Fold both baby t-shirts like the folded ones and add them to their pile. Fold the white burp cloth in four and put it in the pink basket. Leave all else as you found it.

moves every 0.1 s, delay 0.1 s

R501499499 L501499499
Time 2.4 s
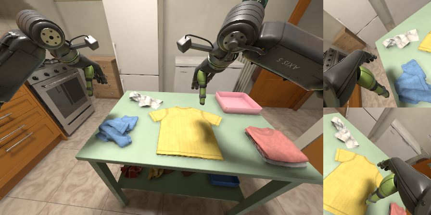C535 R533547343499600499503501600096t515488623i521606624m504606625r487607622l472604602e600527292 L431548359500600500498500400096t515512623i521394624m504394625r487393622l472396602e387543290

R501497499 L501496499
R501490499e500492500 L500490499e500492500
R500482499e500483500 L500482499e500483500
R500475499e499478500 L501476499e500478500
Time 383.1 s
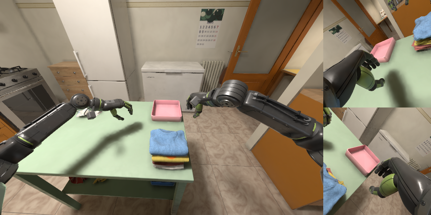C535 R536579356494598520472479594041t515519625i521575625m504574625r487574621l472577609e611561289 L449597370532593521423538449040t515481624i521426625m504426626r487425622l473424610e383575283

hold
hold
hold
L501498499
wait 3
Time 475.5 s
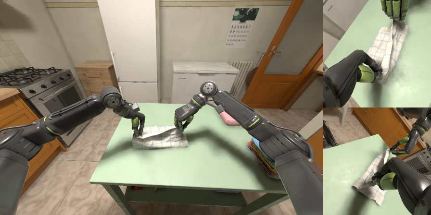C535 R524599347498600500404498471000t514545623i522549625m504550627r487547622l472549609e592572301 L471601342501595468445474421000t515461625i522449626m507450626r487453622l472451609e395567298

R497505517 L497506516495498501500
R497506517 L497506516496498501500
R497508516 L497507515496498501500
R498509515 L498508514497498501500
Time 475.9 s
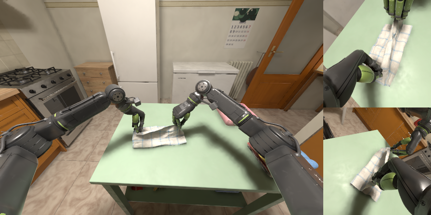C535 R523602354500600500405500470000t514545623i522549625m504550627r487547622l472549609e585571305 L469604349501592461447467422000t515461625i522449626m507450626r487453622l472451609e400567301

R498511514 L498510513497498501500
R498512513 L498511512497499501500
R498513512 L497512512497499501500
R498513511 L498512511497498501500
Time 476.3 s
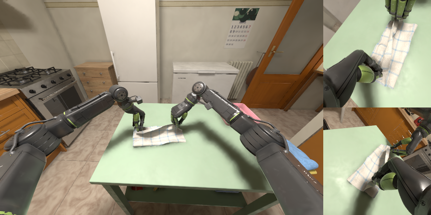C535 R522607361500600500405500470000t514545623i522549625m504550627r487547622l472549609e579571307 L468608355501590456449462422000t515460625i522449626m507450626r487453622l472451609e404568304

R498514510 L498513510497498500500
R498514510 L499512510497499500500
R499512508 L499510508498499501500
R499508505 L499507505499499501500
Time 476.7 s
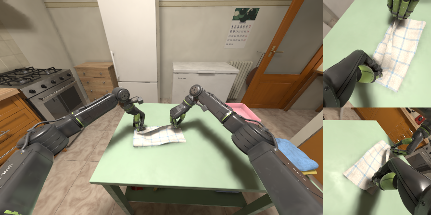C535 R521614366500600500405500470000t514545623i522549625m504550627r487547622l472549609e573572309 L467614360501587451451458423000t515460625i522449626m507450626r487453622l472451609e409570306

hold
L501500499
L501499499500500500500
R501499499
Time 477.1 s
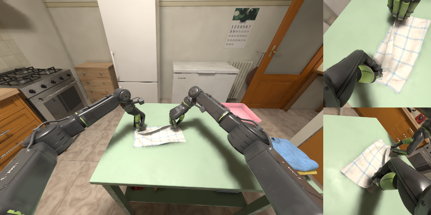C536 R520616368500600500405500470000t514545623i522549625m504550627r487547622l472549609e570572309 L467616362501587451452457423000t515460625i522449626m507450626r487453622l472451609e410571306

hold
hold
hold
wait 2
R501496496 L500498498
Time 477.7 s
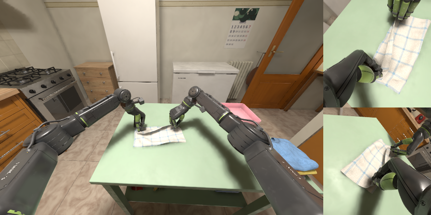C536 R521616368500600501405500470000t514545623i522549625m504550627r487547622l472549609e570572309 L467616362501587450452457424000t515460625i522449626m507450626r487453622l472451609e411571306

R501493493 L500497498
R502490490 L500496498
R502488488 L501496497501499500500
R503487487499500500500 L501496496
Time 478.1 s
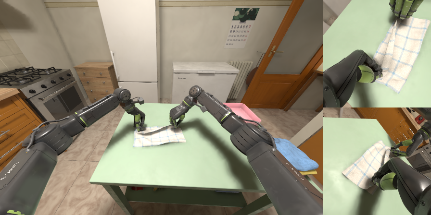C536 R521614366500600501405500470000t514545623i522549625m504550627r487547622l472549609e573572308 L467615362501587450452457424000t515460625i522449626m507450626r487453622l472451609e410571306

R502487487e512497496 L500496496501500501500
R502487487e512496497 L500496497501500501500
R503486487 L500496497501499500500e497496499
R503487487 L500496497502499500500
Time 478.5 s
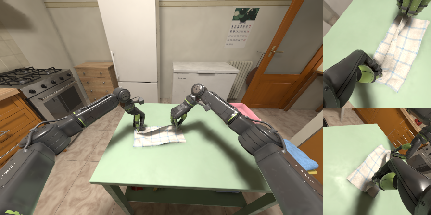C535 R522609361500600500405500470000t514545623i522549625m504550627r487547622l472549609e580572307 L467614361501588452453458422000t515460625i522449626m507450626r487453622l472451609e409570306

R502488487 L500496498503499500500
R501492490 L501498498504498501500
L500500498506497502500
R500504502 L500502499506497502500
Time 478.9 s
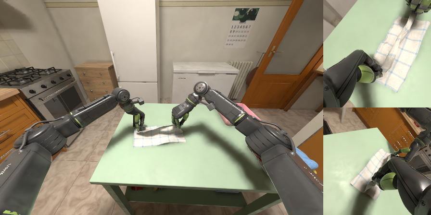C535 R523605356500600500405500470000t514545623i522549625m504550627r487547622l472549609e584571305 L467614360502589455455461420000t515460625i522449626m507450626r487453622l472451609e407569305

R499510507 L499503501506497501500
R498513509500499500500 L500503502505498501500
R498513509 L500504501505498501500
R499514507 L500504500506497501500
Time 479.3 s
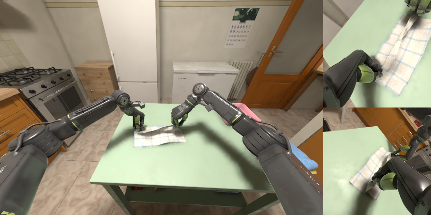C535 R522608359500600500405500470000t514545623i522549625m504550627r487547622l472549609e581572306 L467615361501593463459467415000t515460625i522449626m507450626r487453622l472451609e404570303

R499514506 L500504500507497501500
R499514505 L500504500508498501500
R499514505 L500504500508498501500
R500512503 L500503499506498501500
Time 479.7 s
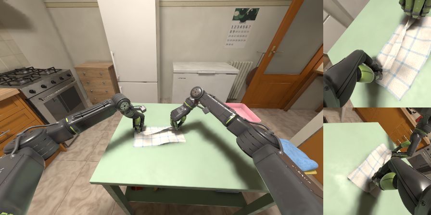C535 R521615362500600500405500469000t514545623i522549625m504550627r487547622l472549609e577574307 L467618362501596473463475411000t515460625i522449626m507450626r487453622l472451609e402571301

R500509501 L501502498504498500500
L501501499
hold
hold
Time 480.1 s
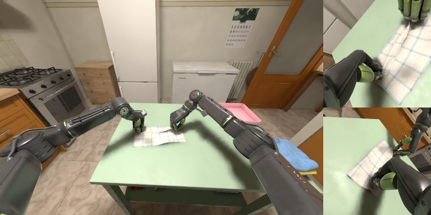C535 R521619363500600500405500470000t514545623i522549625m504550627r487547622l472549609e576576307 L467619362501598479465481408000t515460625i522449626m507450626r487453622l472451609e400573300

R501499499
hold
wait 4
R500498503500501500500 L500499499502499501500
R500497507500502500500 L500500499504498501500
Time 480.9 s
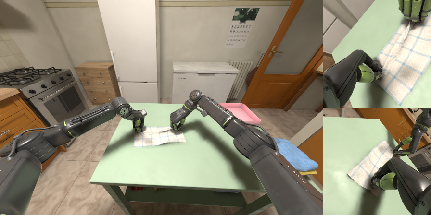C535 R521619363500600500405500470000t514545623i522549625m504550627r487547622l472549609e576576307 L467619362501598479465481408000t515460625i522449626m507450626r487453622l472451609e400573300

R499497509500502500500 L500500499505498501500
R499497508500502500500 L501500499505498501500
R499498504
R500498501 L501499499501500500500
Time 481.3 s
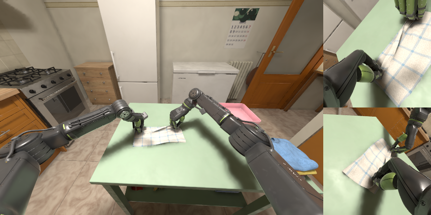C535 R521618367500600499404500473000t514545623i522549625m504550627r487547622l472549609e572574309 L467620363500599486468487406000t515457624i522451625m507449626r487453622l472451609e399573299

hold
hold
L500499501503499500500t506461477i497522489m498512493r500499500
L500500503505498500500t504474487i498511495m498504496r499493501l498494501
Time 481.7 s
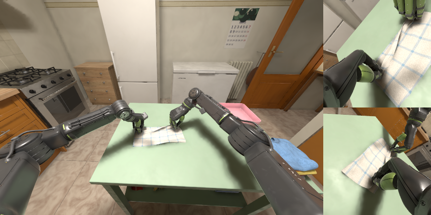C535 R521618367500600500404500473000t514545623i522549625m504550627r487547622l472549609e571573309 L467620363500599486468487406000t515457624i522451625m507449626r487453622l472451609e399573299

L500500504506497500500t501501497i500490501m498489499r499484501l498484502
L500500504506497500500t500522500i500481500m497481500r500473502l499477501
L500500505506497500500t499528501i500479500m498483500r500481500
L500499505506498500500i499481499m499484500r501491498l501489499
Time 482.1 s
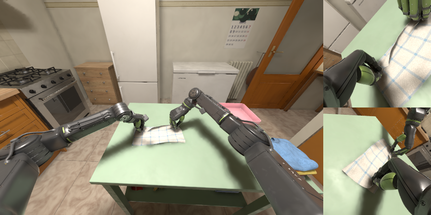C535 R521618367500600500404500473000t514545623i522549625m504550627r487547622l472549609e571573309 L467620365501600495472495404013t516466623i521439626m505436625r487433624l470433611e398574298

L500499506506498500500t500510500i499490499m499492500r501496498l502493499
L500499507504498500500t500501500i500497500e502499502
L500499508502498500500l501497499e503498503
L499499509502498500500e504500503
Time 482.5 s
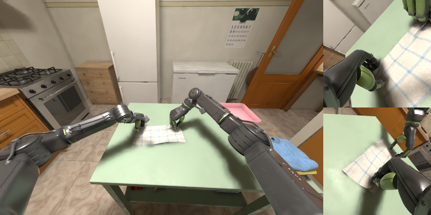C535 R521618367500600500404500473000t514545623i522549625m504550627r487547622l472549609e571573309 L467620369501600502475502403041t515482624i521425625m504425625r488426621l472424610e399575298

L500499509502498500500r500499500e505499504
L500499508e505499504
L500498508501499500500e505501503
L499498509501498500500
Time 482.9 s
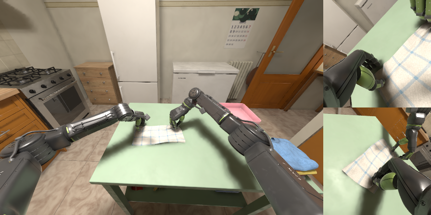C535 R521618367500600500404500473000t514545623i522549625m504550627r487547622l472549609e571573309 L466620373501600504478504403040t515481624i521426626m504425625r488425621l472423609e400574299

L499499509502498500500
L500499509
L500499508501499500500
L500498509501499500500
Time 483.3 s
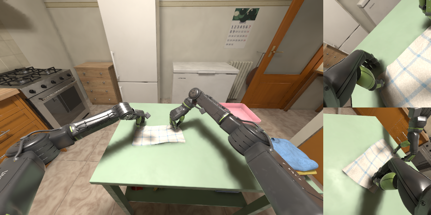C535 R521618367500600500404500473000t514545623i522549625m504550627r487547622l472549609e571573309 L466620377501600505480505402040t515481624i521426626m504425625r488425621l472423609e402575300

L499498509501498500500
L499497508501499500500
L497491506502502499500
L494484504502506499500
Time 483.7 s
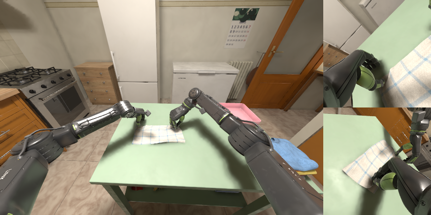C536 R521618367500600500404500473000t514545623i522549625m504550627r487547622l472549609e571573309 L465620381501600507481507402040t515481624i521426626m504425625r488425621l472423609e404575302

L488476503502509500500
L485473502502512500500
L484475499502515499500
L484481496500515500500
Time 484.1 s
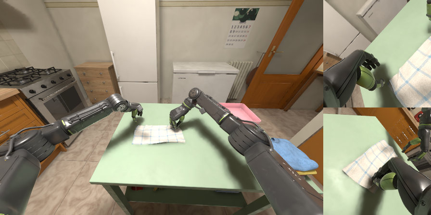C535 R521618367500600500404500473000t514545623i522549625m504550627r487547622l472549609e571573309 L460610383503600509466510406040t515481624i521426626m504425625r488425621l472423609e400571300

L484484493500515500500
L484486490500515500500
L484487487500515500500
L485488484499515500500
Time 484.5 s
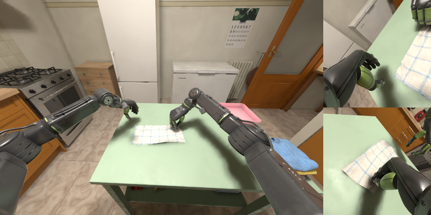C536 R521618367500600500404500473000t514545623i522549625m504550627r487547622l472549609e571573309 L453604380505599509447510416040t515481624i521426626m504425625r488425621l472423609e394568296

L485492481499515501500
L486494479499515501500e487495488
L488496480499512500500
L491497484500509500500
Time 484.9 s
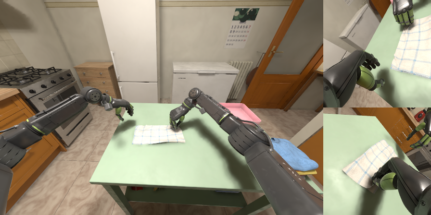C535 R521618367500600500404500473000t514545623i522549625m504550627r487547622l472549609e571573309 L447600372506600507430509430040t515481624i521426626m504425625r488425621l472423609e388566291

L496499491
L500499497
hold
hold
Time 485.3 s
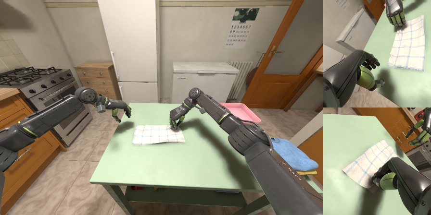C535 R521618368500600500404500473000t514545623i522549625m504550627r487547622l472549609e571573309 L445600369507600506426509434040t515481624i521426626m504425625r488425621l472423609e385566288

hold
R501499498
hold
hold
L502498499
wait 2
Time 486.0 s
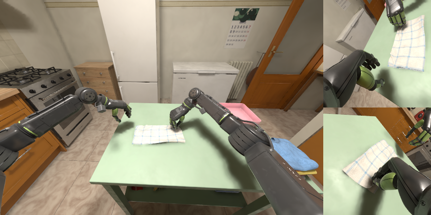C535 R521618367500600500404500473000t514545623i522549625m504550627r487547622l472549609e572573309 L445600369507600506426509434040t515481624i521426626m504425625r488425621l472423609e385566288

hold
R502499500500502500500t506531481i497481490m501488493r500502500l500502500
R504499501501505500500t503511493i499499498m500502497r499511501l498510501
R505499502501506500500t501485501i501515501m499519501r500521500l499522501
R504498502500506501500t498474502i499519500m497519499r499522500l500523500
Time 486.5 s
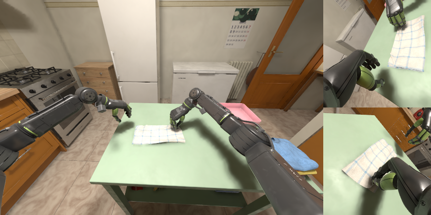C535 R522618368500600500403500476000t516545623i522552626m507551627r487550622l472551609e573574308 L446600369507600506426509434040t515481624i521426626m504425625r488425621l472423609e385566288

R504498502500505501500t499471503i501517500m499518499r501515499l502515499
R504499502501505500500t500485501i499511499r501507499l501507499
R505499502500505500500m500503499l501503500
R506498502500505500500t500501500r500501500
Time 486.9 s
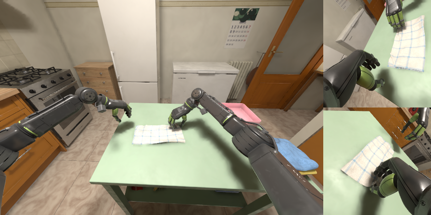C535 R523618369500600500401500484037t515520625i522571626m504572625r487572622l472573609e575574308 L445600369507600506426509434040t515481624i521426626m504425625r488425621l472423609e385566288

R506498502500504500500t500501500
R505498502500504500500
R504497502500504500500
R504495502500504500500
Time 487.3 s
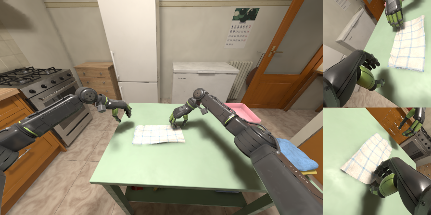C535 R525618371500600500400500491037t515521624i521572625m504572625r487573622l472575610e576574307 L445600369507600506426509434040t515481624i521426626m504425625r488425621l472423609e385566288

R503487500500504502500
R501479499501504504500e510493498
R500475498501504505500
R500476498500504505500
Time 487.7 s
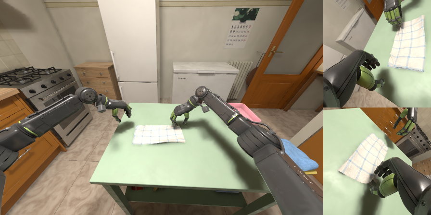C535 R526613371497600500400497497037t515521624i521572625m504572625r487573622l472575610e579573307 L445600369507600506426509434040t515481624i521426626m504425625r488425621l472423609e385566288

R501485498
R501494498500501501500 L500499499
hold
hold
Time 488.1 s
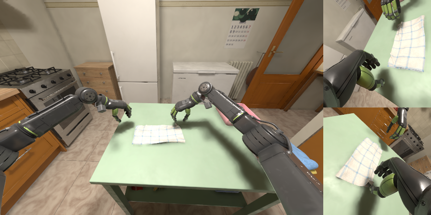C535 R525606371493600501400493500037t515521624i521572625m504572625r487573622l472575610e582571306 L445600369507600506426509434040t515481624i521426626m504425625r488425621l472423609e385566288

R498502499500500499500
R495506499500500497500
R493510499500499495500
R492514499500498494500
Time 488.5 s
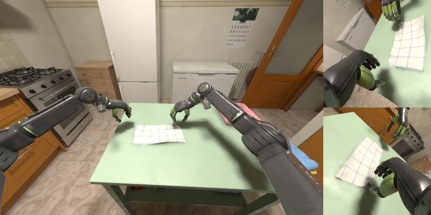C535 R524608371495600501400495501037t515521624i521572625m504572625r487573622l472575610e581572307 L445600369506600506426509434040t515481624i521426626m504425625r488425621l472423609e385566288

R494516498500498494500
R496517498500499494500
R499516499500499495500
R501516499500499497500
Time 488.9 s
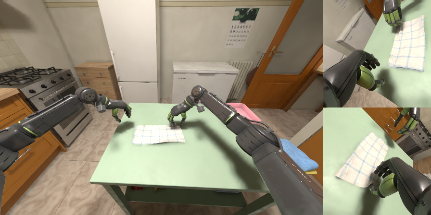C535 R522615371504600500400504498037t515521624i521572625m504572625r487573622l472575610e577573308 L445600369507600506426509434040t515481624i521426626m504425625r488425621l472423609e385566288

R506513499
R512509500
R517504501
R518500501500500500500
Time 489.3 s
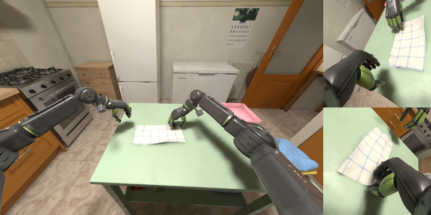C535 R524621371507600500400507497037t515521624i521572625m504572625r487573622l472575610e576575307 L445600369507600506426509434040t515481624i521426626m504425625r488425621l472423609e385566288

R519499501
R519499502
R519499502
R518498502
